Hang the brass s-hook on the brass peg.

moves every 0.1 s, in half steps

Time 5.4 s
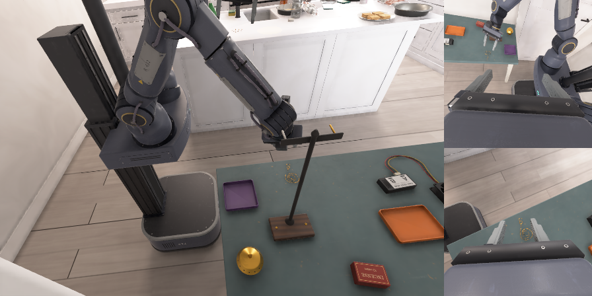C543 R545633384526584549595487472053e478522368 L508553462485564425401484506110e439508518

R537594509524492521500
R525580504521494516500
R516560500511498507500
R507536500505500501500
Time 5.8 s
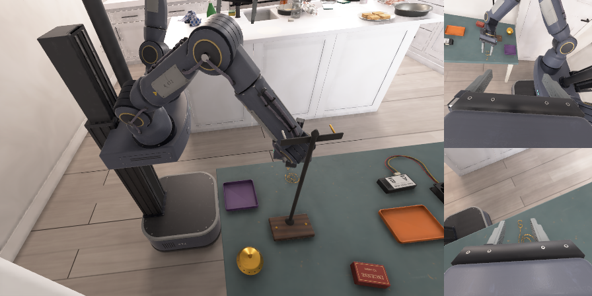C543 R550649385515579559597500475053e493539365 L508553462485564425401484506110e439508518

R503516501
hold
hold
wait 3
R497496499
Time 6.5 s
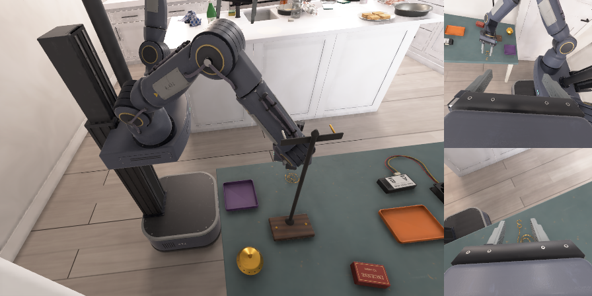C543 R550650385516579560597500475053e495542364 L508553462485564425401484506110e439508518

hold
R498496501
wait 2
R500512504500498500469
R502526511
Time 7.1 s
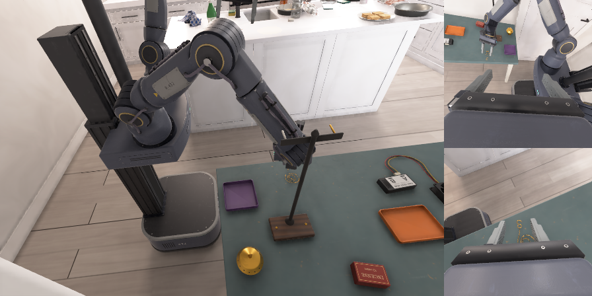C543 R550650385516579560597500475053e495542364 L508553462485564425401484506110e439508518

R503538512
R504540511
R501534506
R499524503
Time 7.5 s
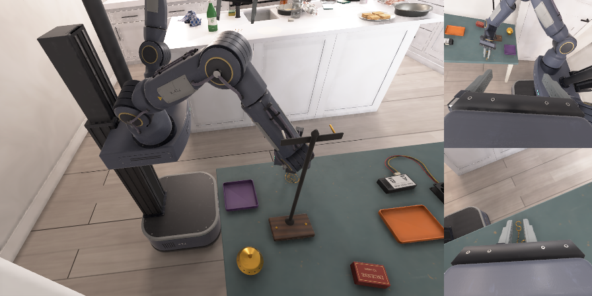C543 R551658387515579560597500476022e498548364 L508553462485564425401484506110e439508518

R498510501
hold
R498500501
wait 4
R497502499
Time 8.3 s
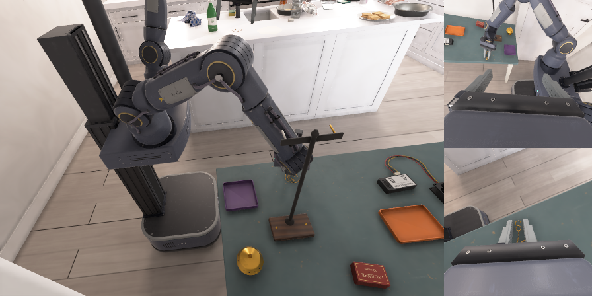C543 R551660387515579560597500475022e499549363 L508553462485564425401484506110e439508518

R497504499
R498504501
R498502501
hold
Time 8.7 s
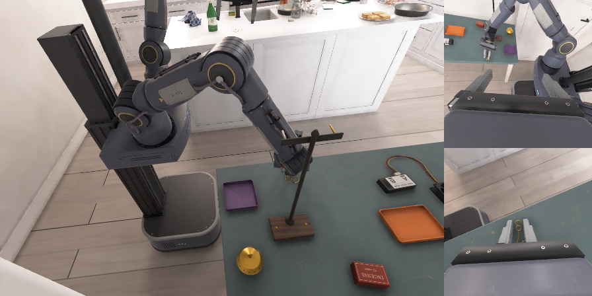C543 R551661387515579560597500475022e499550363 L508553462485564425401484506110e439508518

hold
hold
R498500501
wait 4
R499498498
hold
hold
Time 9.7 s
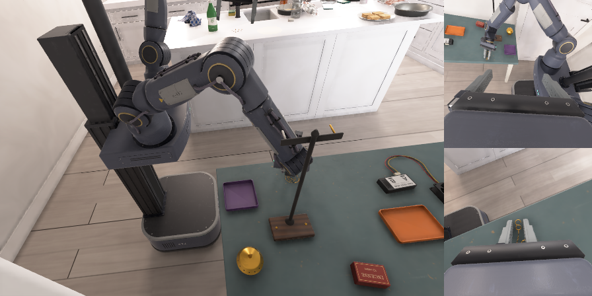C543 R551661387515579560597500475022e499550363 L508553462485564425401484506110e439508518

R498498501
hold
R498500501
hold
hold
R499500503
hold
hold
R499498503500500500497
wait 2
R498498501500500500497
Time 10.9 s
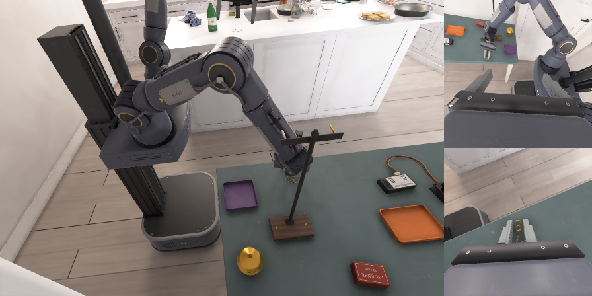C543 R551661387515579560597500476020e499550363 L508553462485564425401484506110e439508518

R498498501500500500497
hold
R498500501500500500497
hold
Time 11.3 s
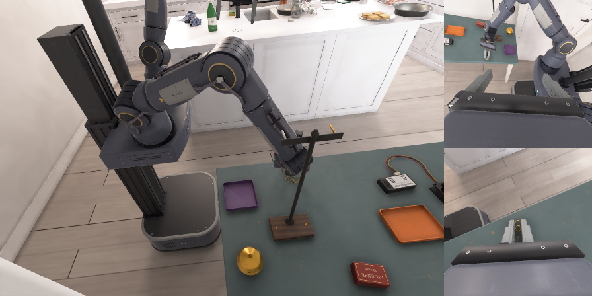C543 R551661387515579560597500476014e499550363 L508553462485564425401484506110e439508518

R497498499500500500497
hold
R498498501500502500497
hold
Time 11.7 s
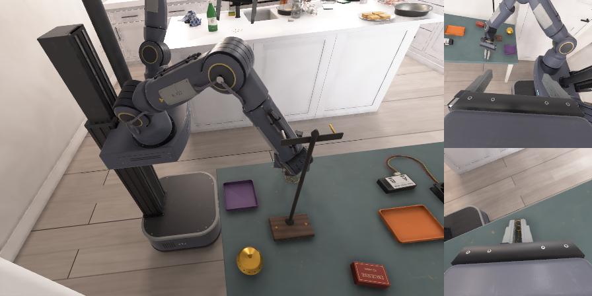C543 R551661387515579560597500475012e499550363 L508553462485564425401484506110e439508518

R498492501
R498478501
R497460499
R498440501
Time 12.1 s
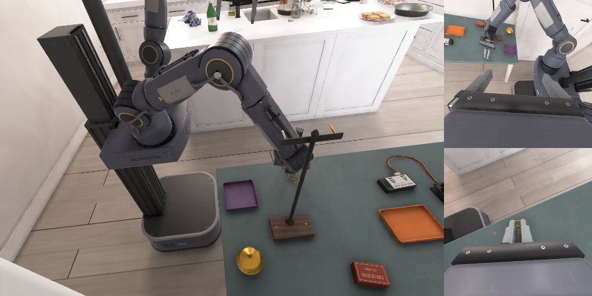C543 R551657387515579560597500475012e498547364 L508553462485564425401484506110e439508518

R498444501
R498468501
hold
hold
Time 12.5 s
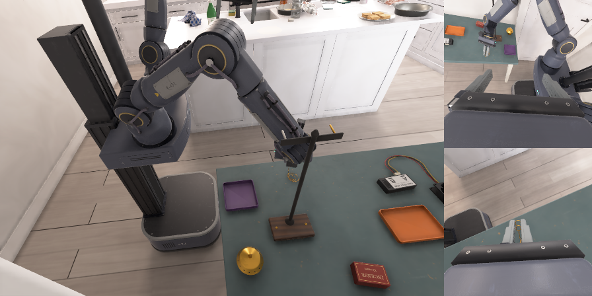C543 R551650387515579560597500475012e495542365 L508553462485564425401484506110e439508518

hold
hold
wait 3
R497464499496508498500
R496430498491518496500
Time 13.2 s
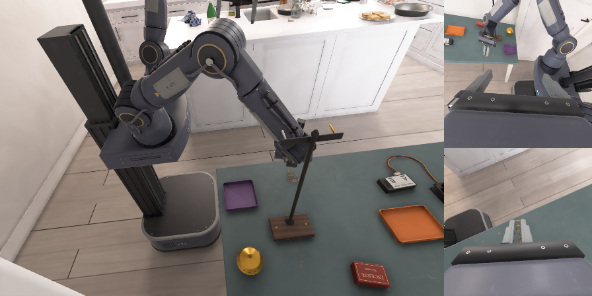C543 R551648387517579559596500473012e494540365 L508553462485564425401484506110e439508518

R496414493482534492500
R496420489474546492500
R496422486470552487500
R495428484469552483500
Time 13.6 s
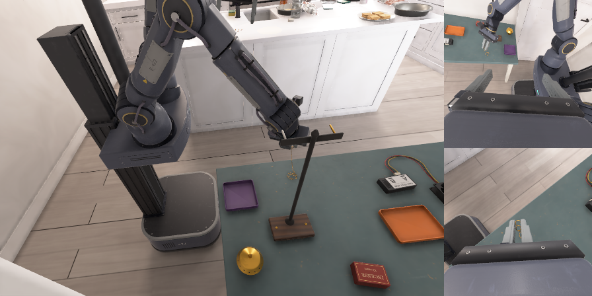C543 R551631385536585537584487447012e479521373 L508553462485564425401484506110e439508518

R496430481469552479500
R496432477467550475500
R497438474470548471500
R497440474472548468500
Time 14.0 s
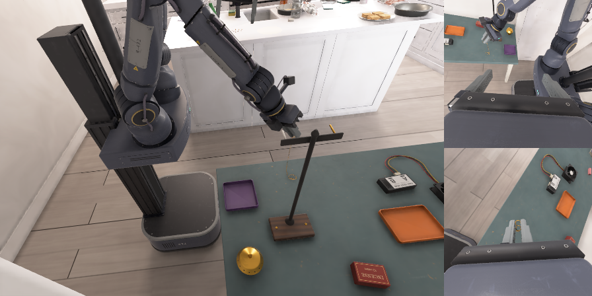C543 R550617381558581501556461427012e465510386 L508553462485564425401484506110e439508518

R496442470476546463500
R496442470477544460500
R496450465479544459500
R497452467479544456500
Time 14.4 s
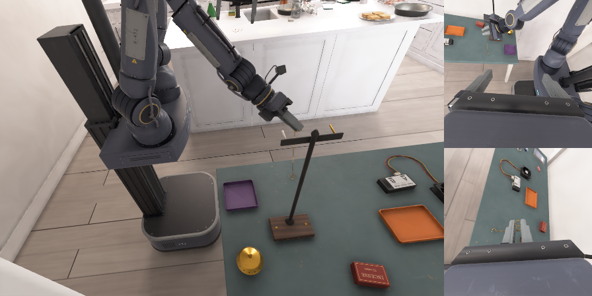C543 R549606374573560468516439423012e460508398 L508553462485564425401484506110e439508518

R498456469480540454500
R495456468479538452500
R497460467479536452500e546538575
R498462469480536449500e555550584
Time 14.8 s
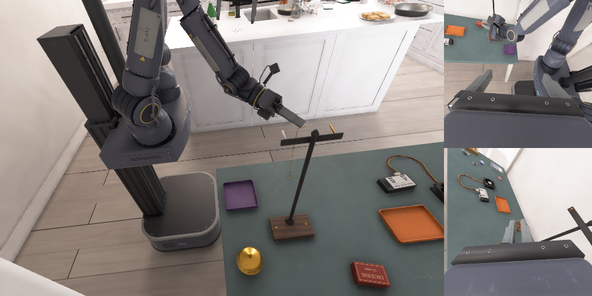C543 R549597367575528441473430433012e466512409 L508553462485564425401484506110e439508518

R498466469480532449500e559560579
R497468467479532447500
R497470467479528447500
R497472471478526446500
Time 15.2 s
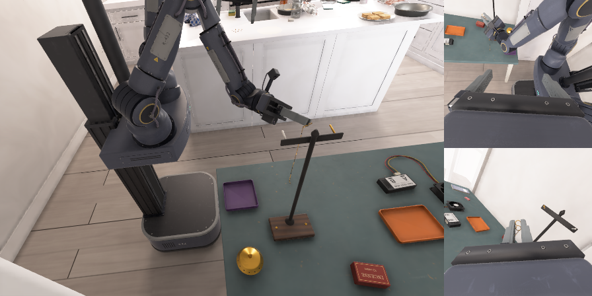C543 R549590361564493423436439453012e478526423 L508553463485564425401484506110e439508518

R496472470477524444500
R497476471479522443500
R497476471479520443500
R497480471480518445497
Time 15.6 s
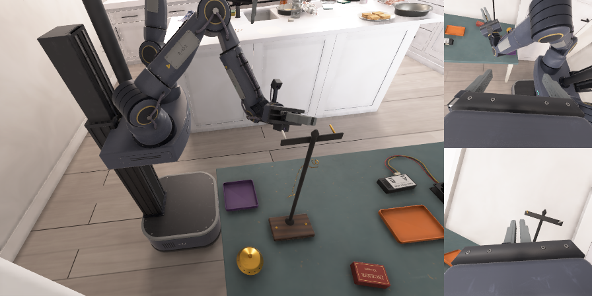C543 R549585355541458419410465473008e491543428 L508553463485564425401484506110e439508518

R497484479485514458500
hold
hold
hold
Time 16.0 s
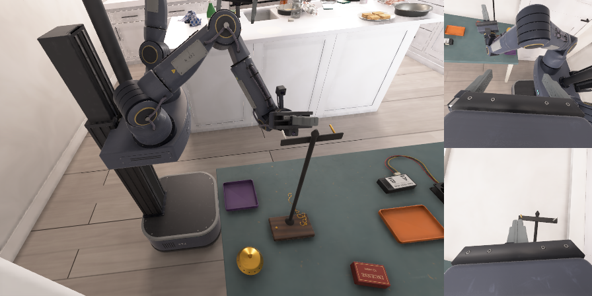C543 R549583353527447420404481481000e496551427 L508553463485564425401484506110e439508518

hold
R499500498500500500500
hold
R497498499
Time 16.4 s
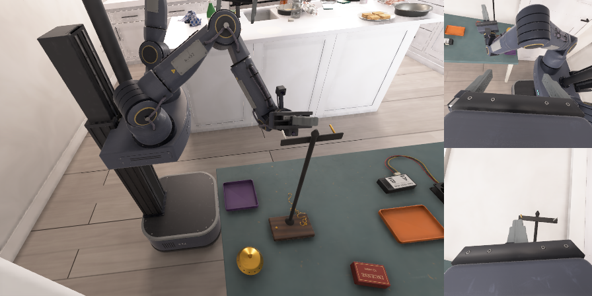C543 R549583353527447420404481481000e496551427 L508553463485564425401484506110e439508518

hold
hold
hold
hold
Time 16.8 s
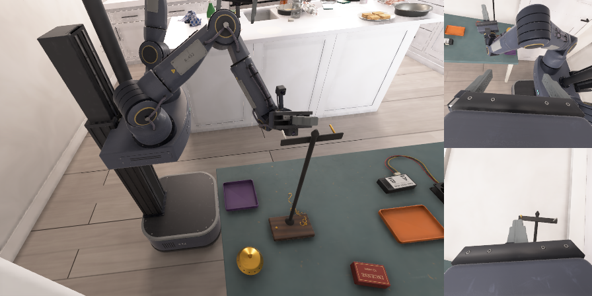C543 R549583353527447420404481481000e496551427 L508553463485564425401484506110e439508518

hold
hold
R499512491509506495514
R500524484518514492527
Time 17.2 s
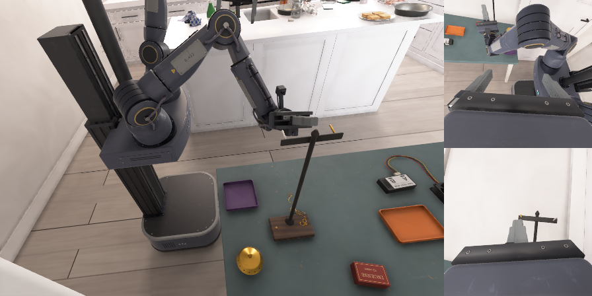C543 R549584352525448419403482481000e497551427 L508553463485564425401484506110e439508518

R501538481530522487500
R502546483538526482540
R503556485544530479500
R504564486545530481540
